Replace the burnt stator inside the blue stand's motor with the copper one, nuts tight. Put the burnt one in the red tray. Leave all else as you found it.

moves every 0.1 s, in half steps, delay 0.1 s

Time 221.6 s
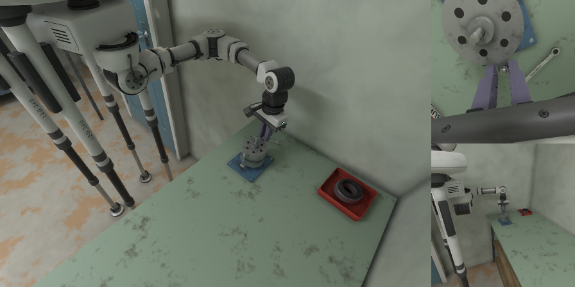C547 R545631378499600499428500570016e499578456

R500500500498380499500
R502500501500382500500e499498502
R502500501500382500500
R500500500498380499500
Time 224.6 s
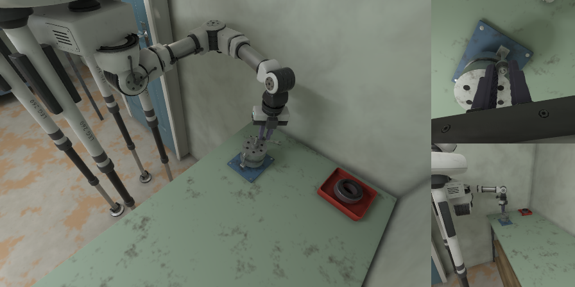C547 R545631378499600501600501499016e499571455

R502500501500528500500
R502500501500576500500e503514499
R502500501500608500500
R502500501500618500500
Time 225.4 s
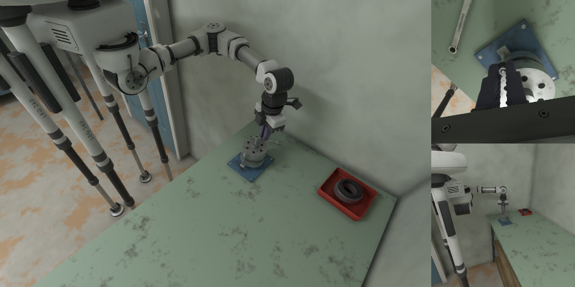C547 R545631378501600501518501402009e499574456

R502500501503618499500
R502500501503618499500e498508503
R502500501500618500500
R503500499500618500500
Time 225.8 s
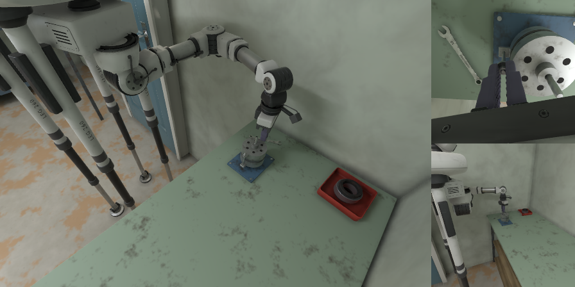C547 R545631378501600500443501418009e499575456

R503500499503620499500
R502500501503620499500
R502500501500618500500e499510502
R502500501500618500500
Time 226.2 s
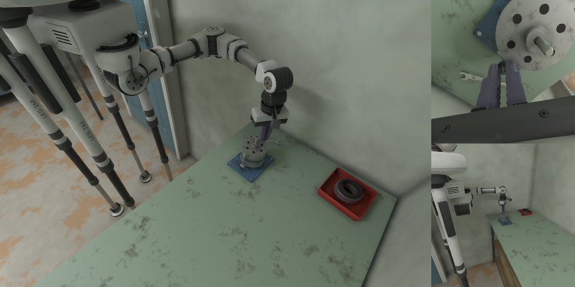C547 R545631378500600499400501505009e498577456

R502500501501618498500
R503500499501618498500
R503500499503620499500e505512496
R502500501503620499500
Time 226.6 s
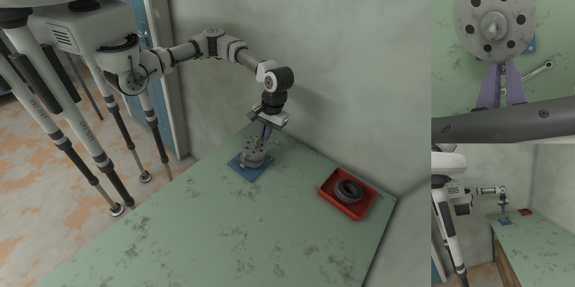C547 R545631378499600498432501574009e499578456

R502500501500618500500
R502500501500618500500
R503500499500620500500
R503500499500620500500e504508498
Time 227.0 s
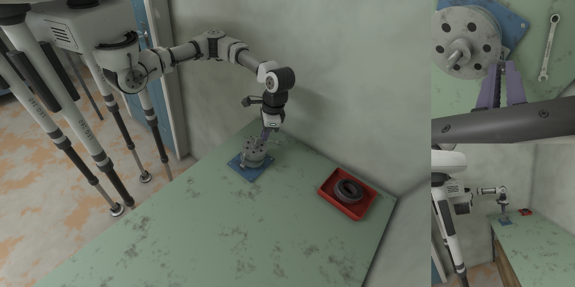C547 R545631378498600499516501599009e499579456

R503500499501592498500
R503500499501544498500
hold
hold
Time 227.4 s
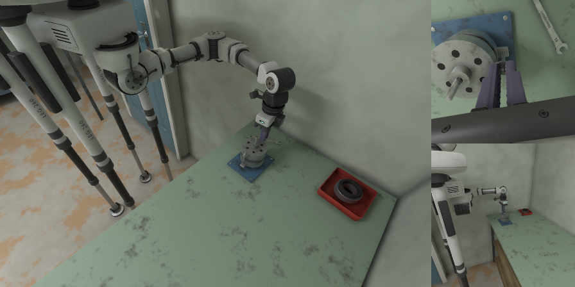C547 R545632378498600500564501577009e500580455

R501500498500498500507
R501500498500488500500
R501500498498448499500
R503500499498404499500
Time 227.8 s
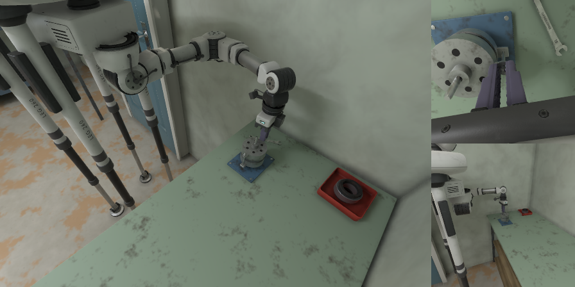C547 R545631378498600500558501582015e500580455

R500500500500384500500
R500500500500380500500
R500500500498380499500
R500500500498382499500
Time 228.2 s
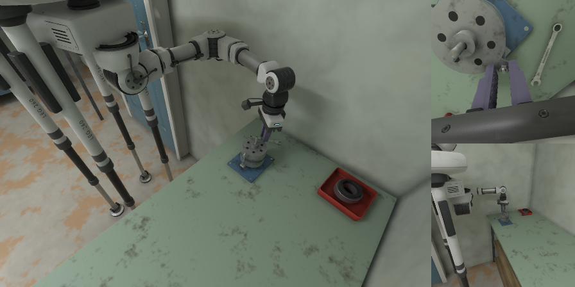C547 R545632378499600499476501597016e499579456

R500500500498382499500
R500500500500380500500e499502502
R500500500499380502500
R500500500498382499500
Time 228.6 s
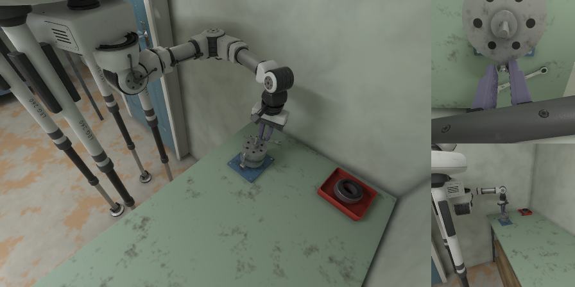C547 R545632378500600499409501541016e499578456

R502500501498382499500
R502500501498380499500
R500500500500380500500
R500500500500382500500
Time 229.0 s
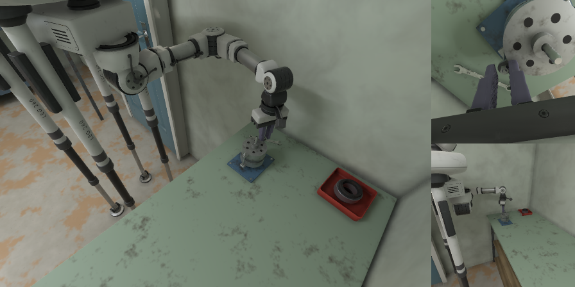C547 R545632378502600499411501454016e499577456

R500500500498382499500
R500500500498380499500
R500500500498380499500e500496500
R500500500498382499500
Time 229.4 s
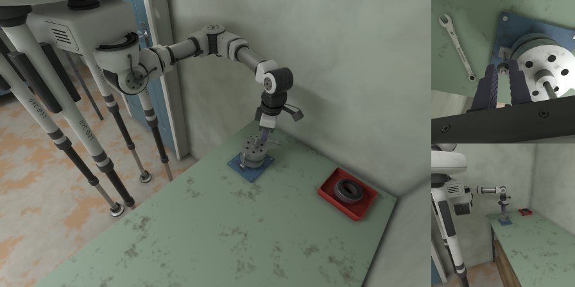C547 R545632378502600501491501400016e499574456

R500500500498382499500
R500500500499380502500
R499500502499380502500
R499500502500382500500e500498500
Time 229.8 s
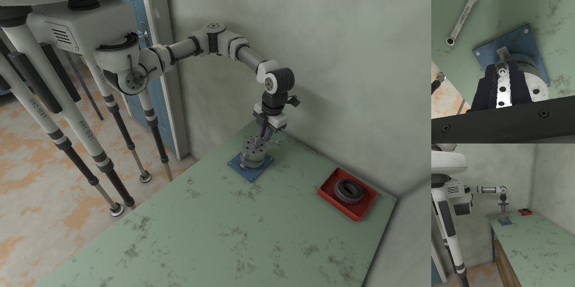C547 R545632378500600501564501423016e499573455

R500500500498382499500
R498500499498388499500
R500500500500430500500
R500500500500476500500
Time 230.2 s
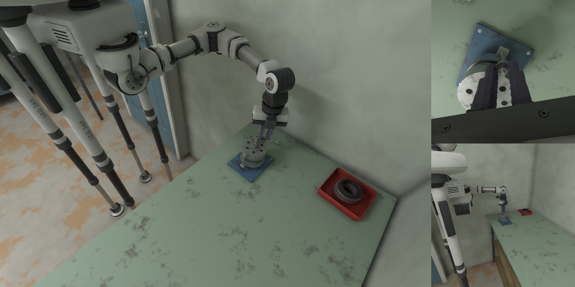C547 R545632378499600501600501496016e499572455

hold
hold
R500498500500502500492
R500500500500510500500
R500500500500548500500
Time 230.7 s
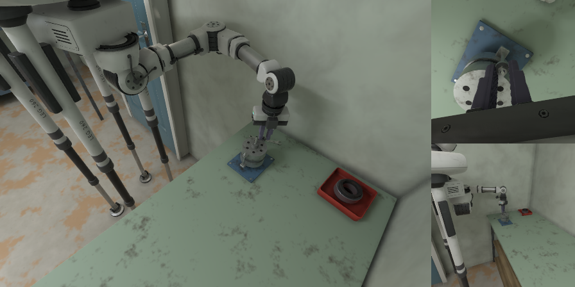C547 R545631378499600501600501499016e499572455

R500500500502588501500
R503500499502606501500
R503500499500608500500e500510500
R503500499501610498497
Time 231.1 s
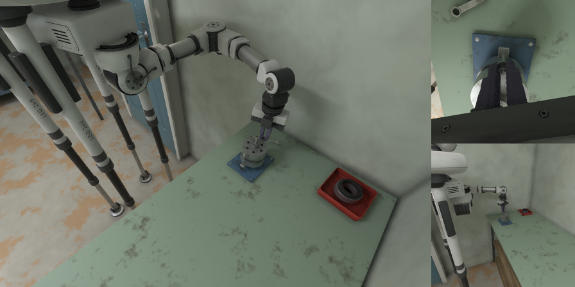C547 R545632378499600502585501447009e499572455

R502500501501610498500
R502500501500610500500
R502500501500610500500
R502500501501610498500e501512503
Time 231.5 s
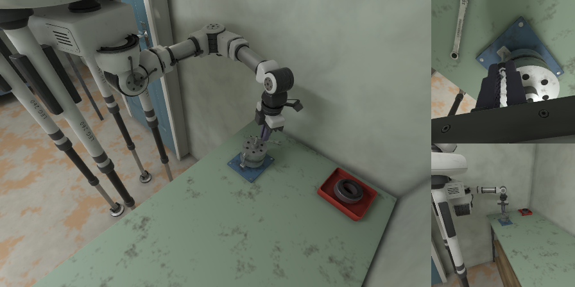C547 R545632378501600501518501402009e499574455

R502500501503610499500
R500500500502610501500
R502500501500610500500
R502500501500610500500e497512501
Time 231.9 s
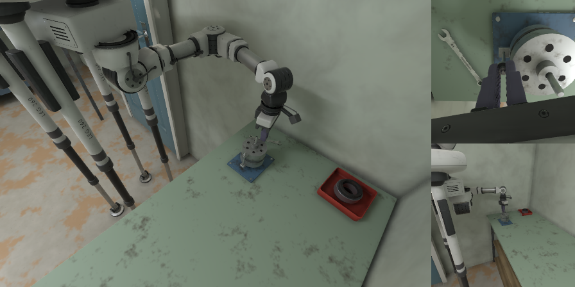C547 R545632378501600500440501420009e499575456

R502500501503608499500
R502500501503608499500
R502500501500610500500
R502500501500610500500
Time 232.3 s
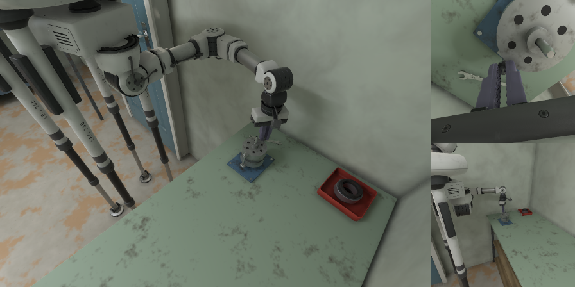C547 R545632378501600499400501490009e499577456

R502500501503610499500
R502500501503610499500
R502500501501610498500
R502500501500610500500
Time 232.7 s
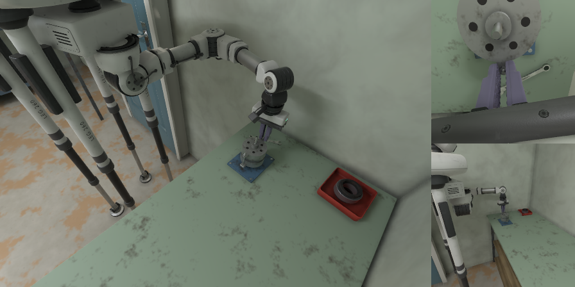C547 R545632378499600499426501567009e499578456

R502500501502610501500e505510496
R503500499501610498500
R503500499501610498500
R503500499501610498500
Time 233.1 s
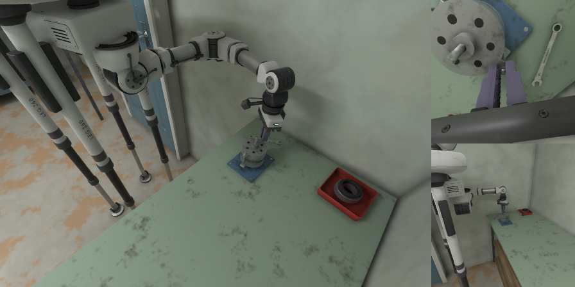C547 R544632378498600499510501600009e499579456

R503500499501602498500
R503500499500564500500
hold
R503500499501504498500
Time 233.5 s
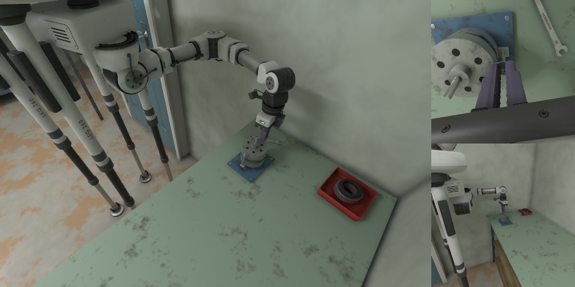C547 R545632378498600500563502578009e499579455

R503500499501500498500
R500500500500500500500
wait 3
R502500501500498500507
R503500499500488500500
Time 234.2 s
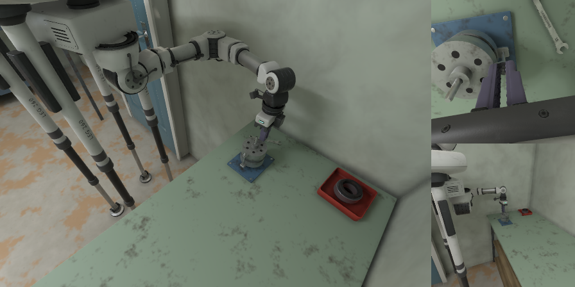C547 R545632378498600500565501576009e499579455

R503500499501448498500
R503500499499404497500
R503500499498384499500
R500500500498380499500
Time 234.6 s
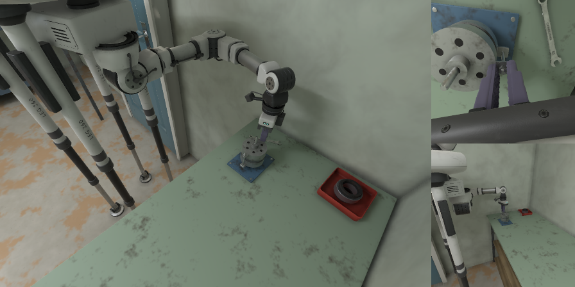C547 R545632378499600500532501595016e499578455

R500500500500380500500
R500500500500380500500
R500500500498382499500e499504502
R500500500498382499500
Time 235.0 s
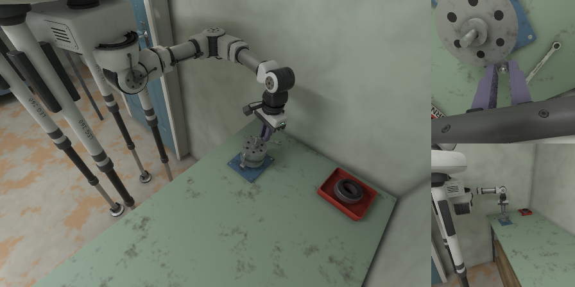C547 R545632378499600499445501584016e499577456

R500502500498380499500
R500502500497380501500
R502500501497382501500
R502498501500382500500
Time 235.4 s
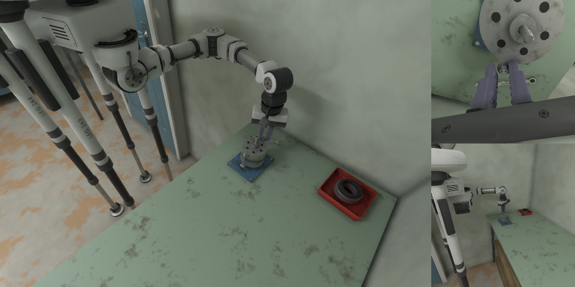C547 R545632378501600498400501498016e499577456

R500500500500380500500
R500500500498380499500
R500500500498382499500
R500500500498382499500
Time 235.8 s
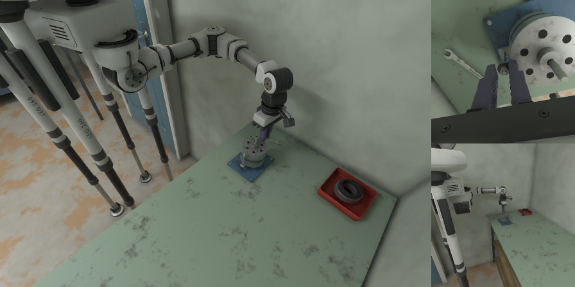C547 R545632378501600500431501428016e499576456

R500500500500380500500
R499500502500380500500
R499500502498382499500
R500500500498382499500
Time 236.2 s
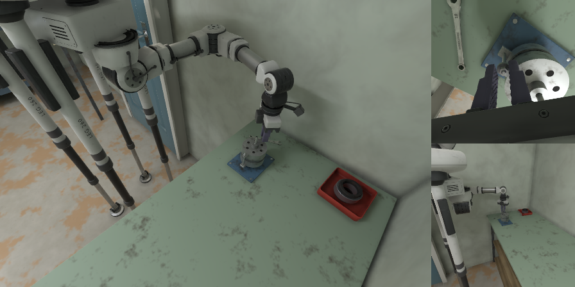C547 R545632378501600501513501401016e499574455

R500500500498380499500
R500500500500380500500
R498498499499382502500
R498498499498390499500
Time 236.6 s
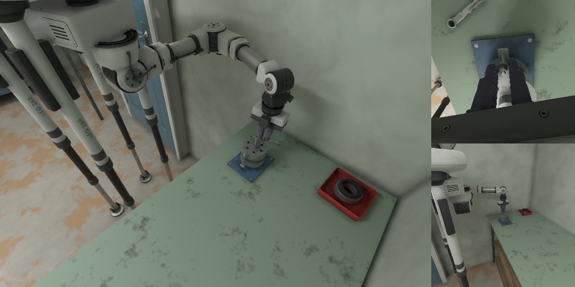C547 R545632379500600502591501459016e499572455

R500500500498430499500
hold
R500500500500496500500
R500500500
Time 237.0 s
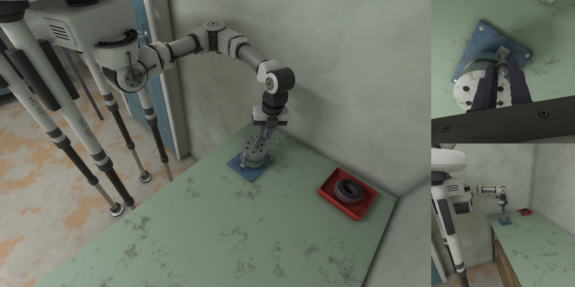C547 R545632378499600501600501500016e499571455

hold
R500500500500502500492
hold
R500500500500508500500
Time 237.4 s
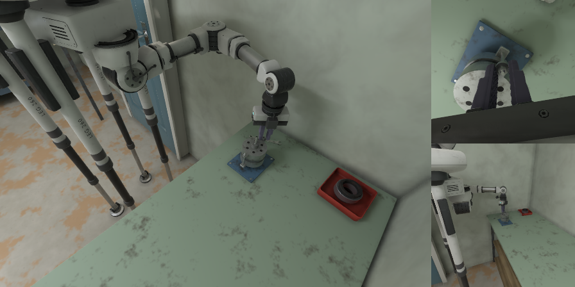C547 R545632378499600501600501499016e499571455

R500500500502548501500
R503500499500588500500
R502500501500606500500
R502500501501610498497
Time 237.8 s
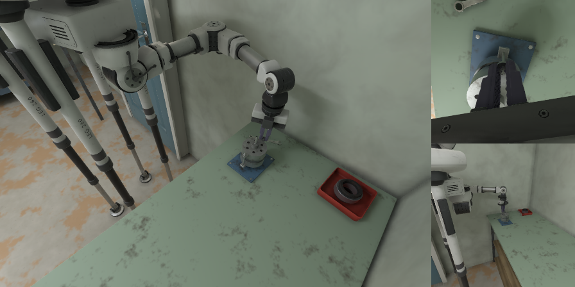C547 R545632378499600501590501456009e499571455

R502500501503610499500e498508503
R502500501502610501500
R502500501502610501500
R502500501500610500500
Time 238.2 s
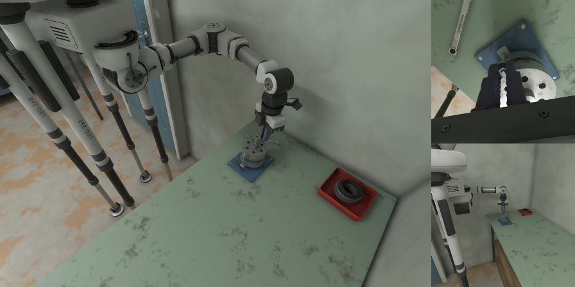C547 R545632378501600501528501404009e499573455

R502500501500610500500
R502500501503608499500
R502500501503608499500e498508503
R502500501502610501500
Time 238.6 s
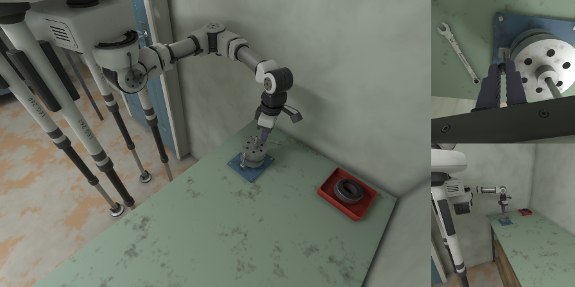C547 R545632378501600500448501414009e499573456

R502500501500610500500
R502500501501610498500
R502500501501610498500
R502500501503610499500
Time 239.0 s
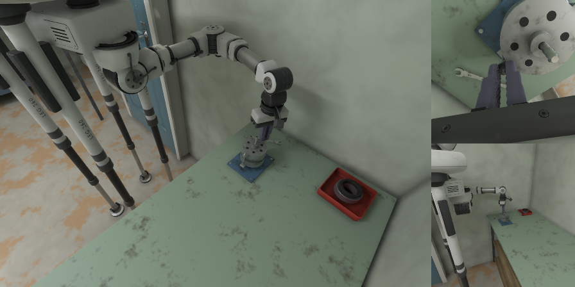C547 R545632378501600499402501481009e498575456

R502500501503610499500
R502500501501610498500
R503500502500610500500e502512501
R503500502500610500500
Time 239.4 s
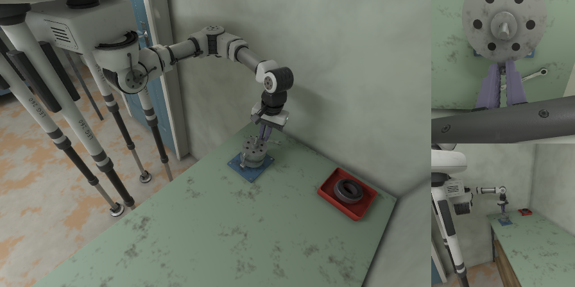C547 R545632378500600498420501560009e499576456

R503500502501608498500
R503500502501608498500
R502500501501610498500e500506500
R502500501501610498500
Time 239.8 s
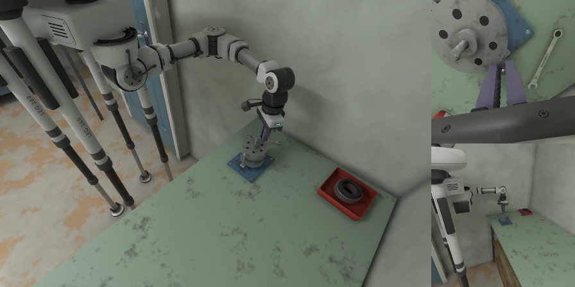C547 R544632378498600499489501599009e499577456

R502500501501610498500
R502502501501602498500
R503500499501564498500
R503500499500524500500
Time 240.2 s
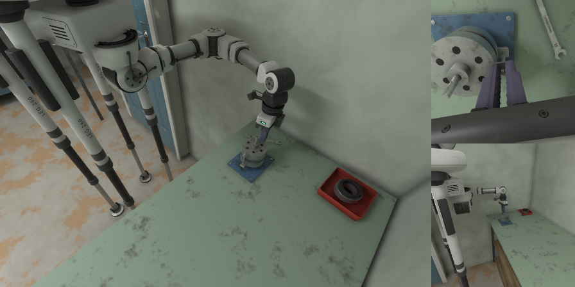C547 R544632378498600500561501579009e499577456

R503500499500504500500
hold
R500500500500500500500
hold
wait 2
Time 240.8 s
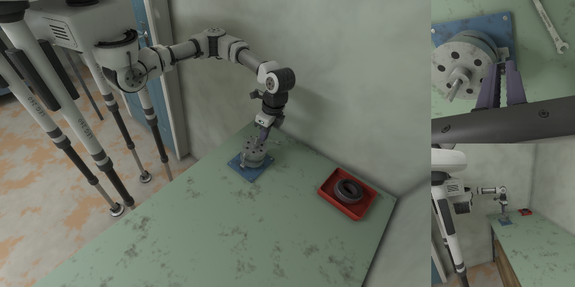C547 R544632378498600500565501576009e499577455

R503500499500498500507
R503500499500488500500
R503500499501446498500
R503500499499404497500
R501502498498384499500
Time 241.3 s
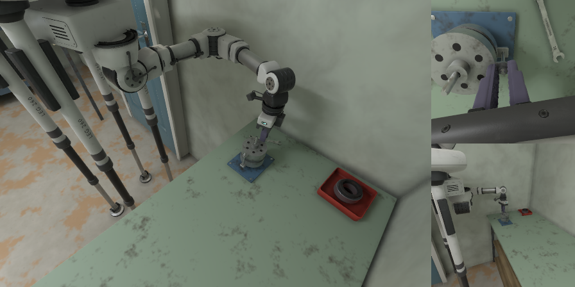C547 R545632378499600500542501591016e499577455

R500500500497380501500
R500500500500382500500
R500500500500382500500
R500500500498380499500e499504502
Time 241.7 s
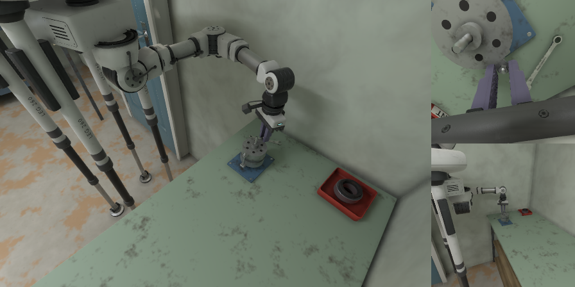C547 R545632378500600499446501584016e499575456

R500500500498380499500
R500500500498382499500
R500502500497382501500
R502500501497380501500
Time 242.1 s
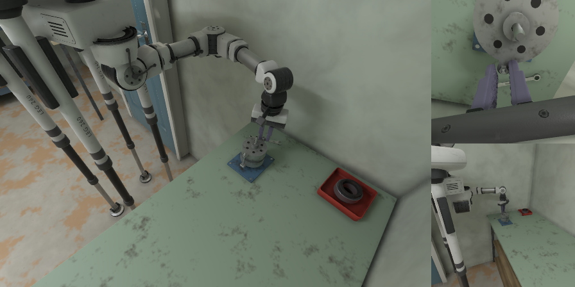C547 R545632378501600499402501521016e499576456

R502500501500380500500
R500500500500382500500
R500500500498382499500
R499500502498380499500
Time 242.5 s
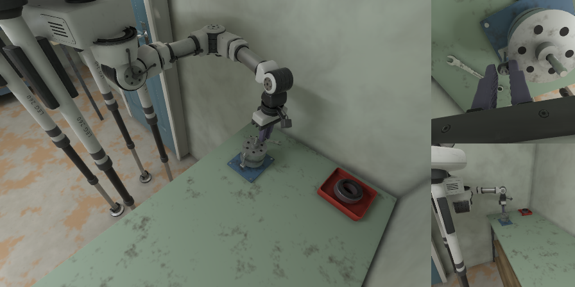C547 R545632378501600500423501437016e499574456

R499500502500380500500
R500500500500382500500
R500500500498382499500
R500500500498380499500
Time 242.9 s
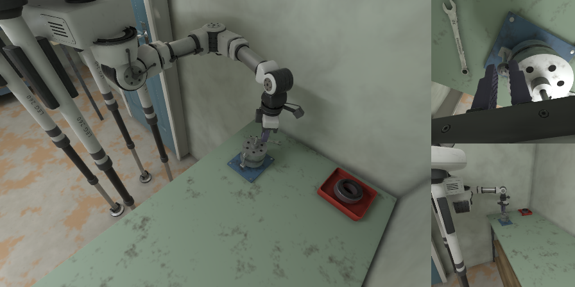C547 R545632378501600501501501400016e499573456

R500500500498380499500
R500500500498380499500
R500500500497382501500
R500500500499382502500
